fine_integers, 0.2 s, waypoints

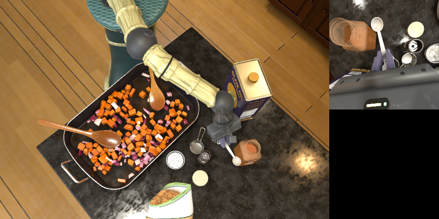R 639 454 113, 34 21 -92, 51 -86 -1, 11. Camera 940 237 1239, -35 -1 -94, -5 100 1
63943,45352,11273,-28569,-7887,-5970,1100

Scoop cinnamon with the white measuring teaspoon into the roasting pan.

63969,45363,13231,-28567,-7891,-5963,8
